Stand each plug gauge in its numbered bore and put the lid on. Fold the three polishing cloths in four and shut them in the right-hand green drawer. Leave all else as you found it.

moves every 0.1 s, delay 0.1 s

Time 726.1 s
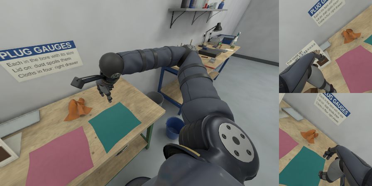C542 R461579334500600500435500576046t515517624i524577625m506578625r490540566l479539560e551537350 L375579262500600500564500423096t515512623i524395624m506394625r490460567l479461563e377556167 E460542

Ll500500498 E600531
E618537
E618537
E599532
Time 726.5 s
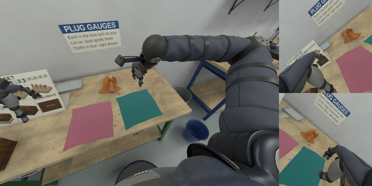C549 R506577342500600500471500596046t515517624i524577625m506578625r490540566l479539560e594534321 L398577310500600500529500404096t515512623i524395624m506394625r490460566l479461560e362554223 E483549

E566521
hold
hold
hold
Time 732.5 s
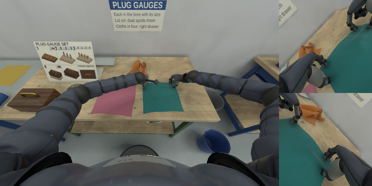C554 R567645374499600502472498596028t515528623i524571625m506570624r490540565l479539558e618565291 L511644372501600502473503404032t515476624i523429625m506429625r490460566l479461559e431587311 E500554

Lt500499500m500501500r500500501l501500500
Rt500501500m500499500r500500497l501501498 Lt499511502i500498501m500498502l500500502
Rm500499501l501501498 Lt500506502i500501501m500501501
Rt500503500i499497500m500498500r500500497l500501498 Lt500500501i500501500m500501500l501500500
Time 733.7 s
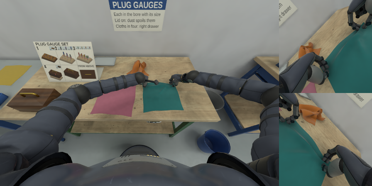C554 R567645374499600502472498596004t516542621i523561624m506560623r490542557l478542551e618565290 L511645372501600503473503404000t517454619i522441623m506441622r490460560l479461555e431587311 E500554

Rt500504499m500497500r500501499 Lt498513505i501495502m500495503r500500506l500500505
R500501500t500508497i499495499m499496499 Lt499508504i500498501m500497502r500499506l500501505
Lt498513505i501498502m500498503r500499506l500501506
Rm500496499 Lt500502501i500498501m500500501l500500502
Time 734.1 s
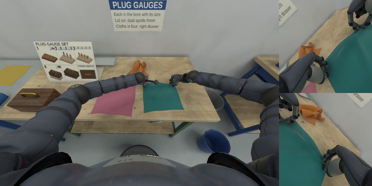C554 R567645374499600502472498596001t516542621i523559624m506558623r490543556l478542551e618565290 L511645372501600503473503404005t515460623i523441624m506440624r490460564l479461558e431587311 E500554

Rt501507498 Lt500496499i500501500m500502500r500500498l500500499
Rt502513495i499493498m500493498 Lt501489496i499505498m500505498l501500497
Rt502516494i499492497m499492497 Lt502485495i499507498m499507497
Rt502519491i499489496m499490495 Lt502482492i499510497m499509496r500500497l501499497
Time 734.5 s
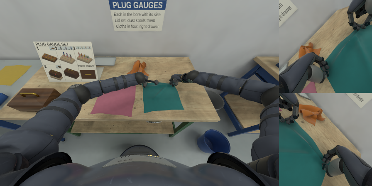C554 R567645374499600502472498596000t516543621i523558624m506558624r490543556l478542551e618565290 L511645372501600503473503404000t516455621i523443624m506443624r491460563l479461557e431587311 E500554

Rt502520491m499490495 Lt502483492i499509497m499508496l500500498
Ri498489496m500489495 Lt499509504i501499501m501498502r499500504l499500503
Lt499508504i501501501m501499503
Rt502520490i498488496 Lt499506504m501500503l500500504
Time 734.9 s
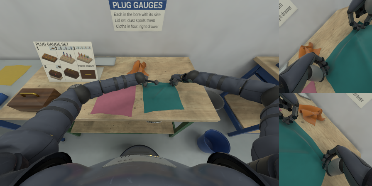C554 R567645374499600502472498596000t516544622i523558624m506557624r490543556l478542551e618565290 L511645372501600503473503404000t516454622i523444624m506445623r490460564l479461557e431587311 E500554

Lt500501502i500503501m500503501r500500501
Rm499488495 Lt500499501i500504500m500504500
Rt502521490 Lt500497501i500505500m500505500
Li500506499m500505500
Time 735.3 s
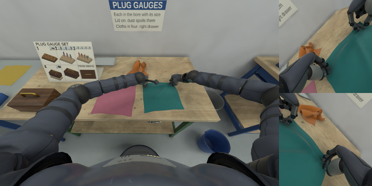C554 R567644374499600502472498596000t517544622i524557625m506557624r490543556l478542551e618565290 L511644372501600503473503404000t515456624i524446626m506447625r490460566l479461560e431587311 E500554

Ri497488495 Li499506499m500506500
Rt502522490m500489495 Lt500491497i498504498m500504497
Lt501479492i496509496m499509494r500500498l500500498
Lt503468486i495514494m498513492r500500497l501500497
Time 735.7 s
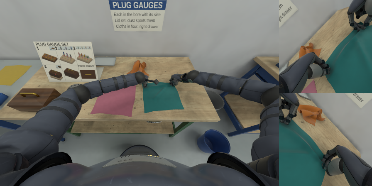C554 R567644374499600502472498596000t517544622i523557625m505556624r490543556l478542551e618565290 L511644372501600503473503404000t516456625i524448626m507450626r490460566l479461560e431587311 E500554

Rt502522489i498487495 Lt503467484i495516493m498515492
Rm500488494 Li496517493r500500497l501499497
Li498518492r500500497
Li501519492l500500498
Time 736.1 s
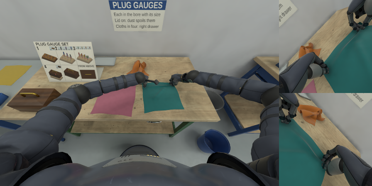C554 R567644374499600502472498596000t517544622i524558625m505556624r490543556l478542551e618565291 L511644372501600503473503404000t515453625i520446626m505452625r490460562l479460556e431587311 E500554

Lr500500497l500500498
Lt502476487i493513494m499509494l500500498
Lm500504497r500499497l500499498
Li497515493l500499498
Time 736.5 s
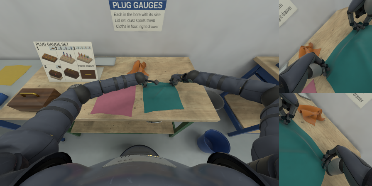C554 R567644374499600502472498596000t517544622i524557625m505556624r490543556l478542551e618565291 L511645372501600503473503404000t513445622i521449626m505461619r490460559l479460553e431587311 E500554

Lr500499498l500499498
Lr500499498
Lm500503499l500499499
Lt505479489r500499499
Lr499498499
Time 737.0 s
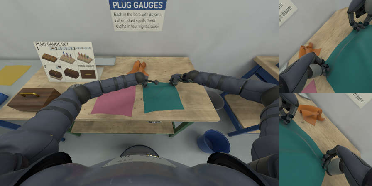C554 R567644374499600502472498596000t517544622i524557625m505555624r490543556l478542551e618565290 L511645372501600503473503404000t514444621i523451625m505460620r490459556l478458551e431587311 E500554

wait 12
L500499501
L500496501t504480489i496513494
L500493501t503489494i498508496m500499500r500501502l500501501
L501492500t502503499i500503498m501493503r500501504l501501503
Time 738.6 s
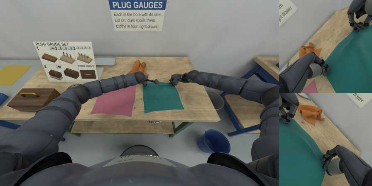C554 R567644374499600502472498596000t517544622i524557625m505555624r490543556l478542551e618565290 L511644372501600503473503404000t513444621i521450625m505461619r490457556l478458551e431586311 E500554

L501494500500499500500t502525504i502491500m501485505r500502508l501503506
L502496500500498500500t501516504i501496501m501487506r500501505l501502507
L503498500500498500500t500521504i502489502m500481506
L503499500500498500500t499519504i502493503m500485507r500500502
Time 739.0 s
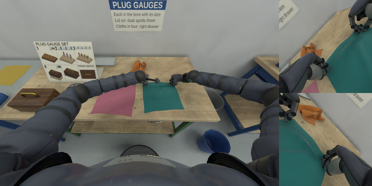C554 R567644374499600502472498596000t517544622i524557625m505555624r490543556l478542551e618565290 L511641372501600503474503403000t515446619i523449624m505459618r490459563l479461557e431586312 E500554

L502500501500498501500t500522503i503485502m500475507
L502501500500498501500t498521505i502492503m499484508r500500502l500500501
L502501500499498500500t496525504i502489501m499477507r500500502
L502501500499497500500t498521501i500485500m500483501
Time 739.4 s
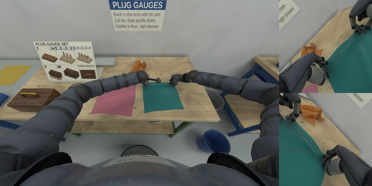C554 R567644374499600502472498596000t517544622i524557625m505555624r490543556l478542551e618565290 L512641371500600503477503403010t514465622i526438627m505440625r490459565l478461559e433586312 E500554

L502501500t500521501i499482500m501482501r500501501
L502502499500498500500i499486499m501486500
L501504500i498493499
L501505500t501502500i499498499
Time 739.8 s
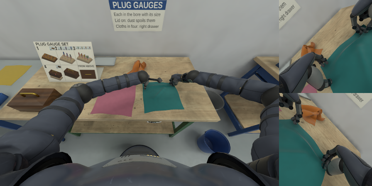C554 R567644374499600502472498596000t517544622i524557625m505555624r490543556l478542551e618565290 L513642371500600502480502402051t514486624i525421626m505421626r490460566l478461560e434586312 E500554

L500505500m501499500
L500505501t501499501i499500500
L500504501
L500504500e500498501
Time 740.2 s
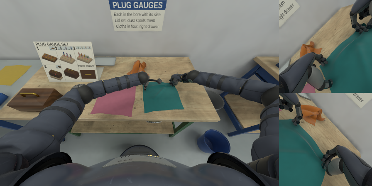C554 R567644374499600502472498596000t517544622i524557625m505555624r490543556l478542551e618565290 L513644371500600502481502402053t515487624i524419626m506419626r490460566l478461560e435587311 E500554

L500503500
L500502501
L500503501
hold
hold
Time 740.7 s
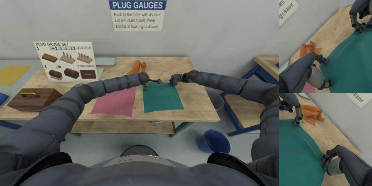C554 R567644374499600502472498596000t517544622i524557625m505555624r490543556l478542551e618565291 L513644371500600502481502402053t515487625i524419626m506419626r490460566l478461560e435587312 E500554

L500503501499500500500
L500504501498500500500t501499499
hold
L500503500
Lt500499500
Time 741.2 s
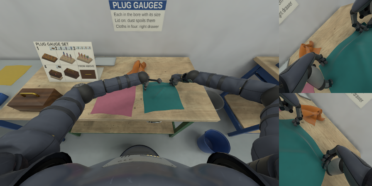C554 R567644374499600502472498596000t517544622i524557625m505555624r490543556l478542551e618565291 L513645372501600500481501402052t515487624i524419626m506420625r490460566l478461560e435587312 E500554

Lt500494500i500503499m500503499l501500499
Lt500489499i500505499m500505499r500500497l501500497
Lt500486499i500507499m500507499
Lt500490499r500500497
Li500504500m500504500r500500497l501499497
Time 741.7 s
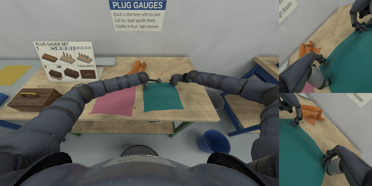C554 R567644374499600502472498596000t517544622i524557625m505555624r490543556l478542551e618565291 L513645371500600500481500402039t515478623i524424625m506424624r490460564l479461557e435587312 E500554

Lt500499500i500503500m500503500
Lt500501500l500500498
Lt500503501i500501501m500500501l501500501
Lt500504501i500499501m500498501r500500505l500501505
Lt500499500i500501500m500501500r500499504l500500504
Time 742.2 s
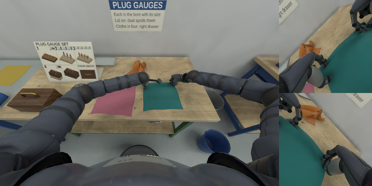C554 R567644374499600502472498596000t517544622i524557625m505555624r490543556l478542551e618565290 L513645371501600500481501402031t515474623i524427625m506428624r490460561l479460555e435587312 E500554

Lt500493499i500503499m500504499r500499501l500500501
Lt501488498i499506499m500506499r500500497l501500497
Lt501489498m500505499r500500497l501500497
Li500505500m500504500r500500497
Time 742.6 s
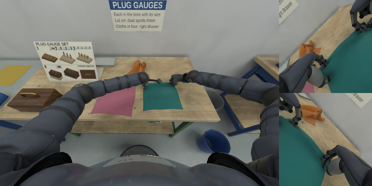C554 R567644374499600502472498596000t517544622i524557625m505555624r490543556l478542551e618565290 L513645371501600500481501402025t515470623i524430625m506431624r490460563l479461557e435587312 E500554

Lt500499500r500500497l500500498
Lt499503501i500501500m500501500l500500498
Lr500499498l500499498
Lt499504501m500499500
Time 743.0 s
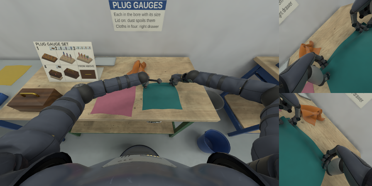C554 R567644374499600502472498596000t517544622i524557625m505555624r490543556l478542551e618565290 L513645371501600501481501402016t516466622i523434625m506435624r490460560l479461554e435587312 E500554

Lt500503501m500499501r500499501l500499501
Lt500503501
Lt500503501i500499501m500499501r500500502l500500502
Li501501501m500501501r500501506l500501505
Lt500499500i500499500
Lt501492498i500502499m500504499r500500502l501501502
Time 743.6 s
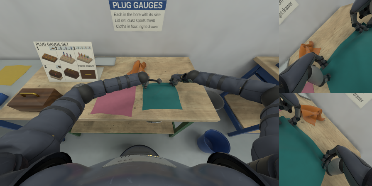C554 R567644374499600502472498596000t517544622i524557625m505555624r490543556l478542551e618565290 L513645371501600501481501402020t515470624i523434625m506435625r490460563l478460557e435587312 E500554

Lt501487497i499505499m500506498r500500497l501500498
Lt501487497i499506499m500506498r500500497
Lt501485495i499509498m500508497r500500497l501500497
Lt501485494i499509498m500508497r500500497l500500498
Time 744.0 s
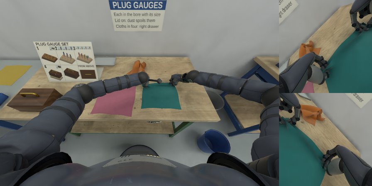C554 R567644374499600502472498596000t517544622i524557625m505555624r490543556l478542551e618565290 L513645371501600500481501402004t517458621i523438624m506440623r490460562l479460556e435587312 E500554

Lt501487494i499508497m500508497l500500498
Lt501486494i499509498m499508497r500500497l500500498
Lt501484493i499510497m499509497r500499497l500499498
Lt502483492m499509496l500499498
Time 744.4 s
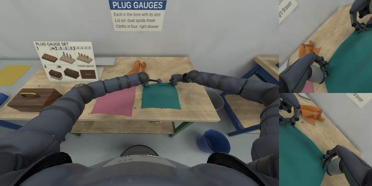C554 R567644374499600502472498596000t517544622i524557625m505555624r490543556l478542551e618565290 L513645371501600500481500402000t517456621i522441624m506443623r491460559l479460554e435587312 E500554

Lt502482492i499511497m500510496l500499498
Li499511496r499499499
Lt502481491m499510495r499499499l500499499
Li498512496m499511495
Lr500499499
Lm499511495
Lt502480491r500498499
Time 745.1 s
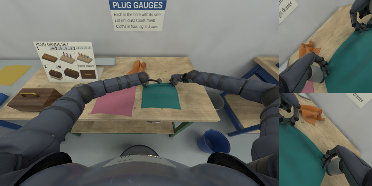C554 R567644374499600502472498596000t517544622i524557625m505555624r490543556l478542551e618565291 L513645371501600500481500402000t517456621i523441625m507444624r490458557l478459551e435587312 E500554

Li499513495
Lt502479490m499511494
hold
Lm500512494
hold
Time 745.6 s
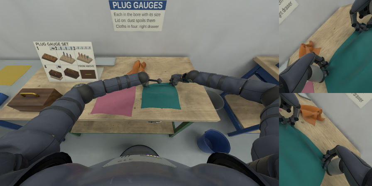C554 R567644374499600502472498596000t517544622i524557625m505555624r490543556l478542551e618565291 L513645371501600500481500402000t517455622i524441625m505444624r490457556l478458551e435587312 E500554

hold
R501500499 L500499499i497513495
R501497497 L500495497t501479490
R501491494 L500489495
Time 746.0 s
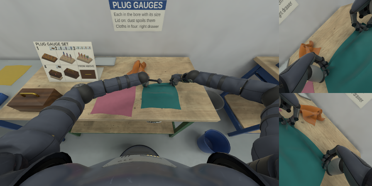C554 R568644374499600502472498596000t517544622i524557625m505555624r490543556l478542551e618564290 L513644371500600500481500402000t517455622i524441625m507444624r490457556l478458551e435587311 E500554

R500484492i497487495 L499483493
R500480490 L499481490
R500481489 L499481489
R501484488502500500500 L499483489502500500500
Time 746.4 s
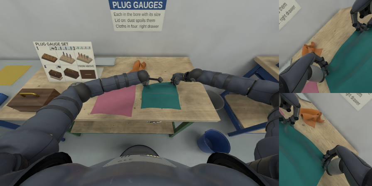C554 R568638370499600502472498596000t517544622i524557625m505555624r490543556l478542551e621562287 L513638367500600500481500402000t517455622i523441625m507444624r490457556l478458551e433585312 E500554

R501486487504500501500 L499486488504500500500
R502487485507501502500 L499487486507501499500
R502487483509501503500 L499487483510501498500e486500497
R501487481510501503500 L498487481512501497500e486501496
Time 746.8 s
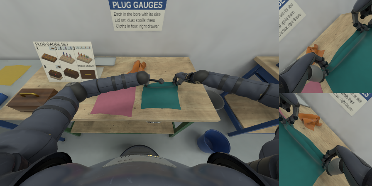C555 R568631364498599510473490596000t517545622i524557625m505555624r490543556l478542551e626561280 L512631362502600508480509402000t517455622i523441625m507444624r490457556l478458551e429584311 E500554

R501487482510500503500 L499487481511501497500
R501489483509500503500 L499490483510501498500
R501491486508501503500 L499492487508500499500
R501494490506501502500 L499495491506500499500
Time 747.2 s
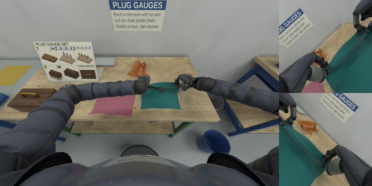C554 R568626358493597524474475593000t517545622i524557625m505555624r490543556l478542551e631561269 L512626355506597525479525405000t517455622i523441625m507444624r490457556l478458551e424585310 E500554

R501497494504500501500 L499497494
L499499497501500500500
R500500499
hold
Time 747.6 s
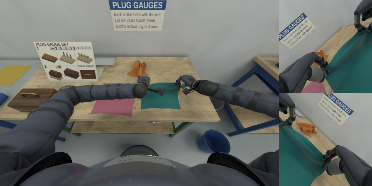C554 R568625355492595529475470592000t517545622i524557625m505555624r490543556l478542551e633562265 L512625353506596529480529407000t517455622i523441625m507444624r490457556l478458551e423587309 E500554

hold
R501500500
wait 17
R500496500 L499496501
R500492501 L499492502
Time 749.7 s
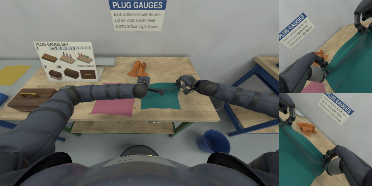C554 R569625355492596529475470592000t517545622i524557625m505554624r490543556l478542551e633562265 L512625353506596528480529406000t517455622i523441625m507444624r490457556l478458551e423587309 E500554

R500484502 L500486503
R500477503 L500481504
R500470505 L500475505e499485507
R501467506 L499472507e500482508
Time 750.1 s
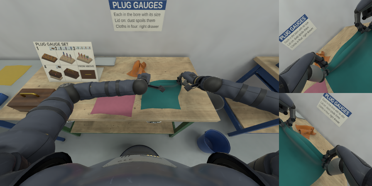C554 R568617356492595529475470592000t517545622i524557625m505554624r490543556l478542551e633559264 L512618355506596528480529406000t517455622i523441625m507444624r490457556l478458551e423584310 E500554

R500468507 L499472509
R500470508498500500500e499486506 L499475510498500501500
R500473511496500499500e497488510 L500477512496500501500
R500476513494501498500e495490515 L500479513494499501500
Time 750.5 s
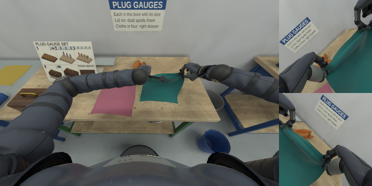C554 R569603360492596527475472593000t517545622i524557625m505554624r490543556l478542551e634554265 L512607359506596527479527406000t517455622i524441625m507444624r490457556l478458551e423577313 E500554

R500479513492501498500 L499481514492499501500
R500479515492501498500 L499482515492499502500
R500479515493501498500 L499482515493499502500
R500480514494501498500 L499484513494499501500
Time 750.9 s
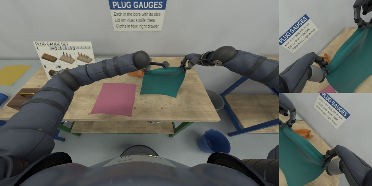C554 R569595365495599516476483596000t517545622i524557625m505554624r490543556l478542551e631550272 L512599364503599516480516403000t517455622i524441625m507444624r490457556l478458551e426570316 E500554

R500484510495500498500 L499487510495500501500
R500490506497500499500 L499492506497500501500
R500495503 L499496503
hold
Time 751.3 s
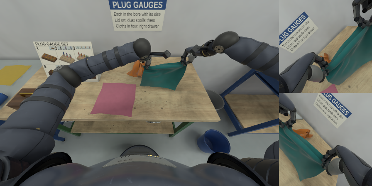C554 R568589369497599510476490596000t517545622i524557625m505554624r490543556l478542551e628547278 L512594367502599510480510402000t517455622i524441625m507444624r490457556l478458551e429566317 E500554

L499501500500500500500
hold
hold
hold
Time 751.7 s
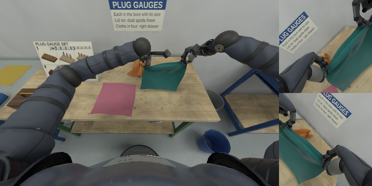C554 R568589369497599510476489596000t517545622i524557625m505554624r490543556l478542551e627547279 L512594368502600510480510402000t517455622i524441625m507444624r490457556l478458551e429566318 E500554

hold
hold
hold
hold
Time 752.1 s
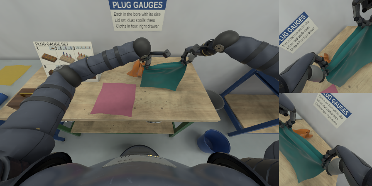C554 R568589369497599510476489596000t517545622i524557625m505554624r490543556l478542551e627547279 L512594368502600510480510402000t517455622i524441625m507444624r490457556l478458551e429566317 E500554

hold
hold
hold
hold
